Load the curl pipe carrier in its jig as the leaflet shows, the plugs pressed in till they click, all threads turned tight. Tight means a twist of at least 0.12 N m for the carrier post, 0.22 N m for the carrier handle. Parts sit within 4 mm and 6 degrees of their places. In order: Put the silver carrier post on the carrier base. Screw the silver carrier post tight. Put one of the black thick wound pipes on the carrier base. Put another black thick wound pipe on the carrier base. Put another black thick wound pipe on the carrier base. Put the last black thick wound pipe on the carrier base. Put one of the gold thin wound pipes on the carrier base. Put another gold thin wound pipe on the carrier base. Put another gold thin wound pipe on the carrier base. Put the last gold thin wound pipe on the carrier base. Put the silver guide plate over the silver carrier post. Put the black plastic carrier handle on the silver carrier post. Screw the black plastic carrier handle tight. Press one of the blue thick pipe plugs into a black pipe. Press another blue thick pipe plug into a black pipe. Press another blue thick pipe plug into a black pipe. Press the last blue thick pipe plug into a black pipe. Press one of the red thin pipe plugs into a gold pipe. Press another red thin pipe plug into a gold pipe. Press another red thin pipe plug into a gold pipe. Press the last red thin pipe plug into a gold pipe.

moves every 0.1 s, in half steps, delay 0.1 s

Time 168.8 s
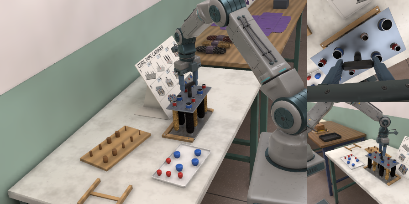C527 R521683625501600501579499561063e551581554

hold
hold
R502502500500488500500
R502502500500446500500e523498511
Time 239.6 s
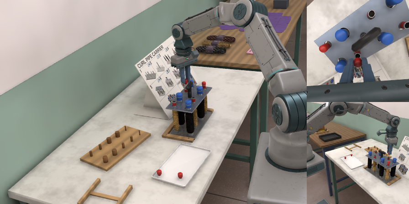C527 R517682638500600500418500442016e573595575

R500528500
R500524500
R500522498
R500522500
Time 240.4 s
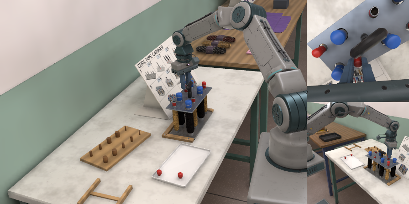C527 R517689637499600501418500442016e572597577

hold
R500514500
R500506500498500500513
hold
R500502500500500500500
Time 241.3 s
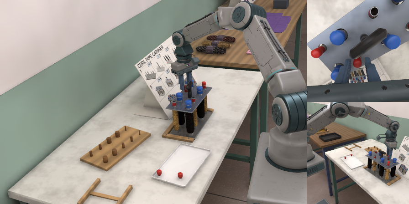C527 R517688637500600500418500442029e573597577

R497434492
R492412479500500500505
R482416448
R472442414
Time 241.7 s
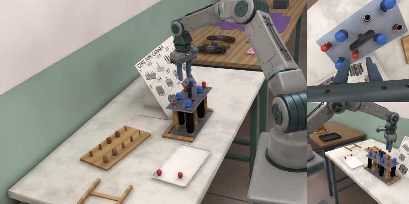C527 R515672632499600500418500442034e574588570

R464486393e500446452
R463524387e495460459
R463546387e486470466
R461550387e479478469
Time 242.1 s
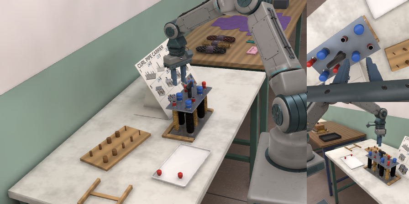C527 R508675608500600500418500442034e572578560

R461550389e473484473
R462550389e467488472
R462550389e463492474
R463550387e459496475
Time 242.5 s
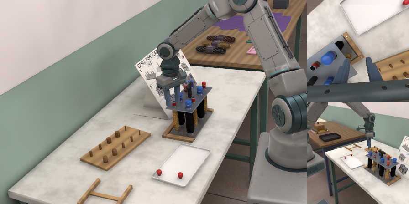C527 R501684587500600500418500442034e567575556

R462550389e452500476
R462550389e446504476
R462552389e441508473
R462552389e437512471
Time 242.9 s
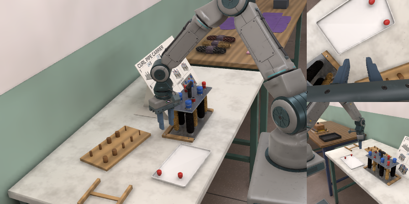C527 R493695563500600500418500442034e557575550

R464554395e435518470
R467558404e433524472
R474558427e438528477
R484552448e450528482
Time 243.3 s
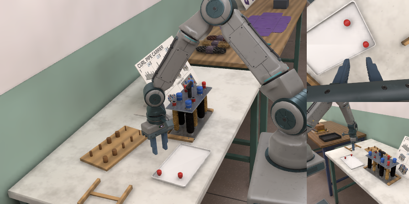C527 R485709540500600500418500442034e540580543

R491540473e465522490
R497528490e478516497
R498514498e490508501
Re498504500
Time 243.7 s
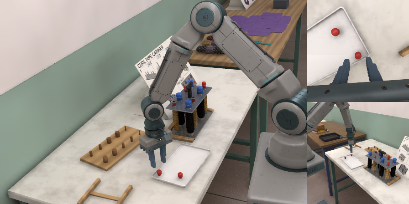C527 R484715536500600500418500442034e534584541

hold
hold
R500512500
R500524500
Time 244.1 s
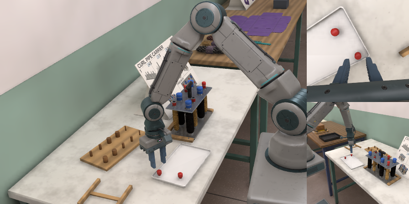C527 R484716536500600500418500442034e534585541

R498534500
R500538502
R500530502
R500518500
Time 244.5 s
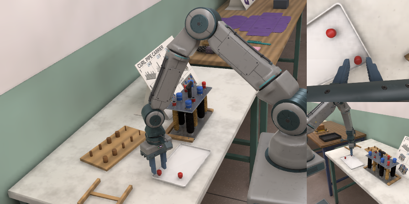C527 R484723536500600500418500442034e530589542

R500510500
hold
hold
R500500500500500500466
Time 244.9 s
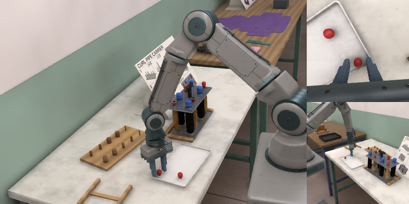C527 R484725536500600500418500442034e529590542

hold
hold
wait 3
R500484498
R502464500
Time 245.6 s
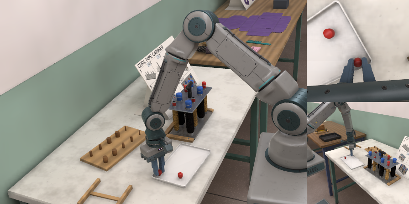C527 R484724536500600500418500442016e529589541

R505432507e544458505
R510406519e566446508
R521396543e581442509
R537402565e589448512
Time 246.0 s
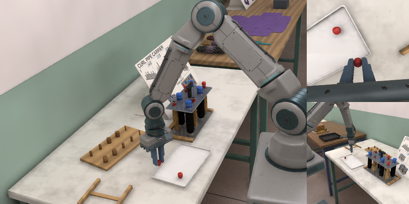C527 R485708539499600500418500442016e542578542

R548422588e586462520
R555442603e578476525
R556456609e569486528
R558460611e563490525
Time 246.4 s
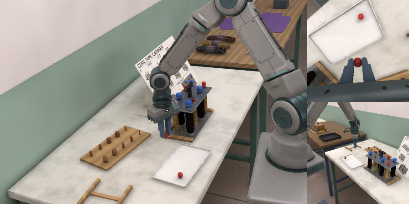C527 R494694555499600500418499442016e556573546

R559460614e560494525
R558460611e556498523
R558460611e550502522
R558462611e546506523
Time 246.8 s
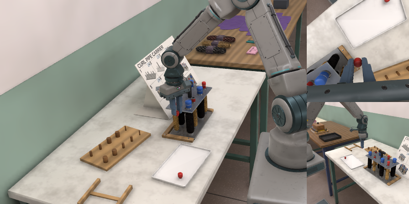C527 R506685579499600500418499442016e569571551

R558466609e539510527
R555472603e533516528
R544490586e523520531
R535510566e515524530
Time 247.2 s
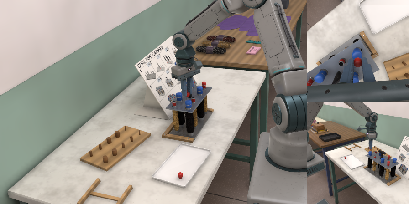C527 R519677605499600500418499442016e580575558

R519522541
R508522517
R502512502
hold
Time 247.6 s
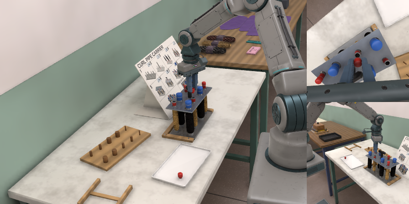C527 R523681613500600500418500442016e580578562

hold
hold
R500512500
R500524502
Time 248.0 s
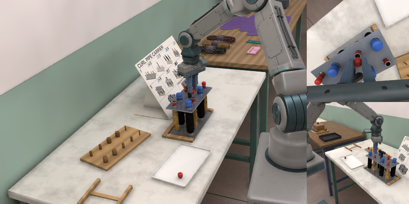C527 R523682613500600500418500442016e580578562

R500530502
R500526502
R500524500
R500526500
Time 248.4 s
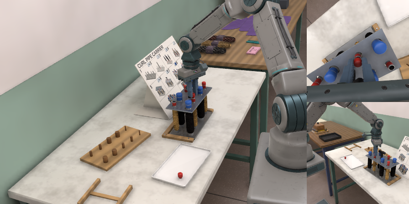C527 R523687613499600500418500442016e579580564

R500532500
R500534500
R500534500
hold
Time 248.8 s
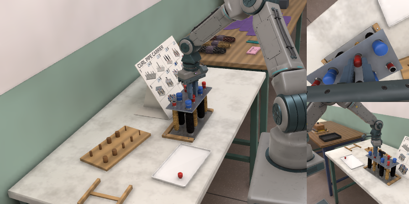C527 R523689613499600501418500442016e578581565

hold
R500514500
R502504500498500500513
R502502500
hold
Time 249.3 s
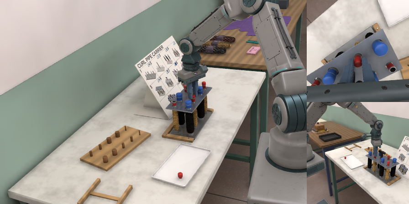C527 R523689613499600500418500442019e578580564

R500500500
R500496500
R500484500
R498468496500500500505
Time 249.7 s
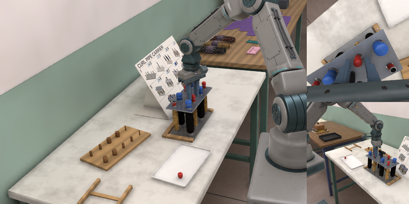C527 R523688613500600500418500442029e579580564

R495446477e509472473
R487436452e509458457
R479466419e498458449
R474506394e485466452
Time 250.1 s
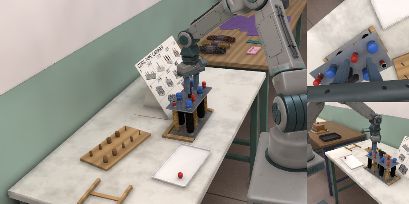C527 R522679608499600500418499442034e580575559

R471536384e478476461
R471546384e471484470
R471550386e465490474
R471548388e461494475
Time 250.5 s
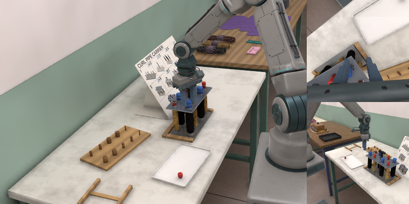C527 R515685581500600500418500442034e573568548

R473550386e454498477
R473550386500500500500e448500478
R471550386e440504477
R471550388e435508472
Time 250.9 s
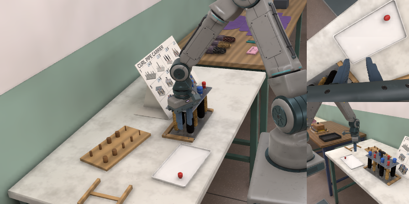C527 R510696557500600500418500442034e562568543

R472552392e429514470
R475554402e425520469
R482556425e429524474
R488554450e438526481
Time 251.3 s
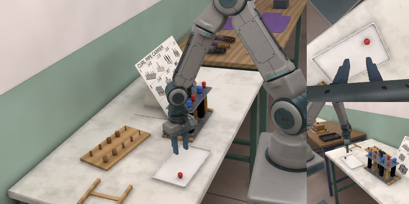C527 R504707534500600500418500442034e546572537

R493542475e455522489
R497526490e472516495
R500512498e488508499
R500504500e496502500
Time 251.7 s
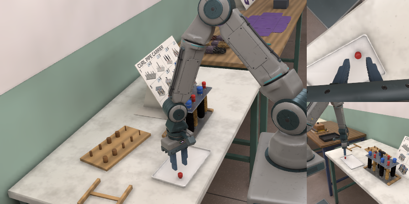C527 R503715529500600500418500442034e539576535

hold
hold
R500512502
R500524502
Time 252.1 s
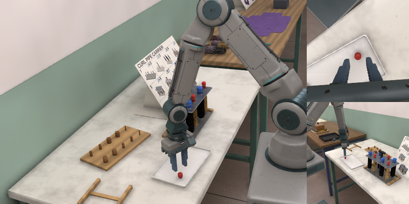C527 R503716530500600500418500442034e539577535

R500534502
R498538500
R500530500
R500518500
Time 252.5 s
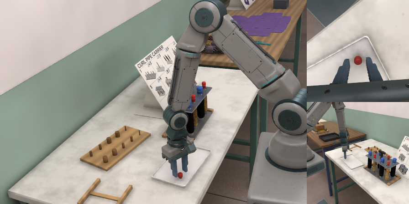C527 R503723530500600500418500443034e532581534

R500510500
hold
hold
R500500500502500500466
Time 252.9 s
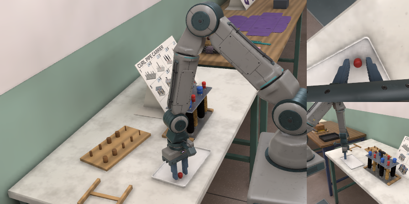C527 R503725530500600500418500442034e531582534

hold
hold
hold
hold
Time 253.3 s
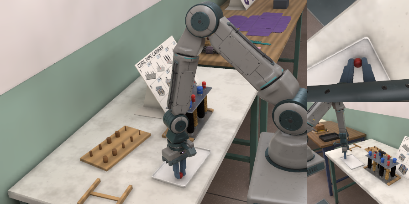C527 R503725530500600501418500442016e530582533

hold
R500484500
R500466504
R502438518e565464530
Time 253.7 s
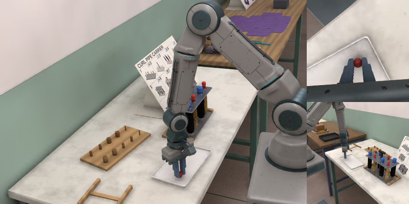C527 R503721530500600501418500442016e534580533

R502418538e588458540
R504416571e593464545
R501430597e583480546
R499444615498500500500e569494548
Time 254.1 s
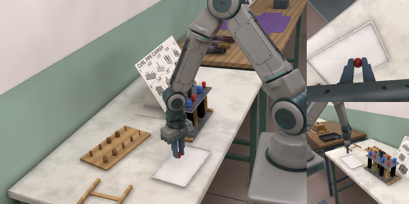C527 R503705544500600501418500442016e552573542

R500452621
R502456621
R502458621
R500456621
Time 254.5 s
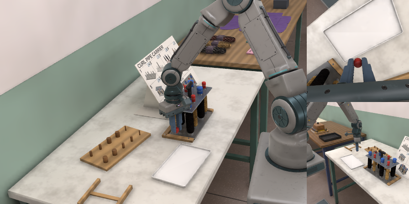C527 R503695570500600500418500442016e563574551

R500456621e530520540
R501458617e523526541
R501460611e516526536
R501466593e509524529
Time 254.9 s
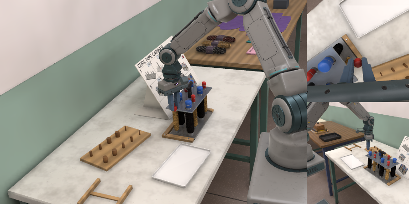C527 R503686595500600500418500442016e568578560

R499474574
R500484550
R501492530
hold
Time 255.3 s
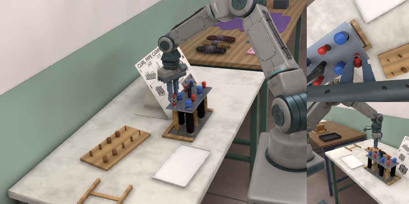C527 R503682607500600500418500442016e569582563

R500500502
hold
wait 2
R500512500
R500524500
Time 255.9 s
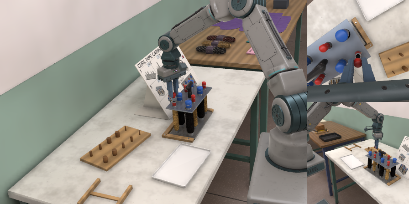C527 R503682607500600501418500442016e568583564

R500528500
R500524500
R500522500
R500522500
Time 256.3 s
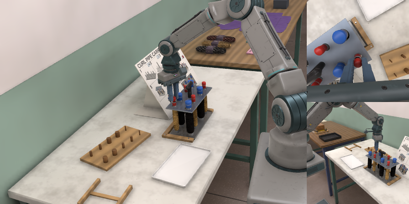C527 R503687607500600500418500442016e567584565

R500528500
R502534500
R502532500
hold
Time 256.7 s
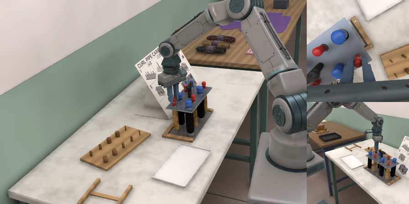C527 R503688607499600501418500442016e567585565

hold
hold
R500512498
R500504498498500498513
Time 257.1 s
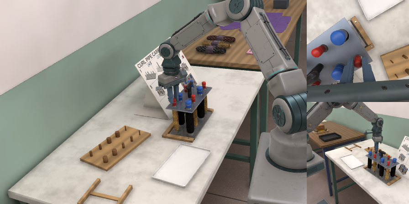C527 R503689607499600501418500442016e566585566

R500502498
hold
hold
R500496500
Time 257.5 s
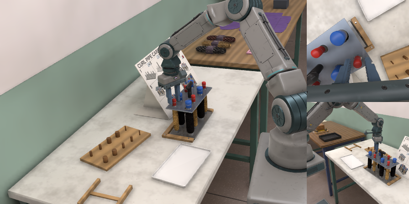C527 R503689607500600500418500442029e566585565

R500484500
R500464500
R500436500e518478486
R500412500500500500521
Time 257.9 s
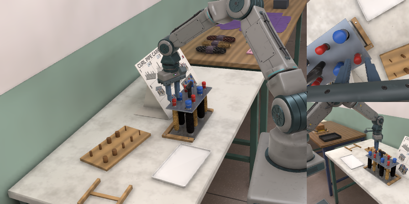C527 R502682607500600501418500442029e568582563

R502400500
R500402498
R500424498
R502452500
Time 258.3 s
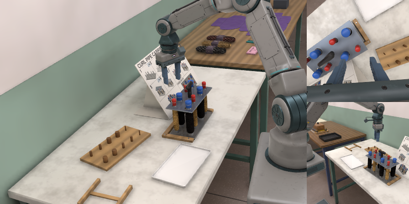C527 R503662607500600501418500442050e571576557

R500480502
R500494502
R500500500
hold
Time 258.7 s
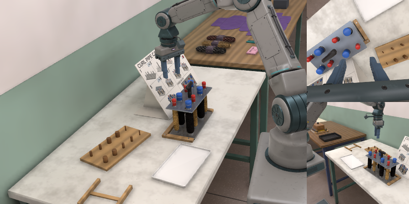C527 R503659607500600501418500442050e571575557

hold
hold
hold
hold
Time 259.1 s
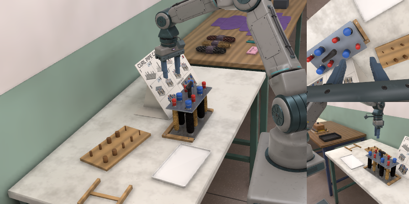C527 R503659607500600501418500442050e571575557

hold
hold
hold
hold
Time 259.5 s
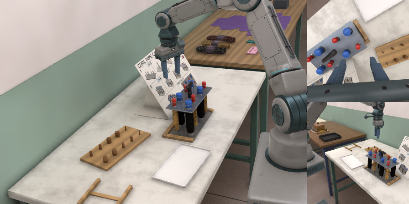C527 R503659607500600501418501442050e571575557

done
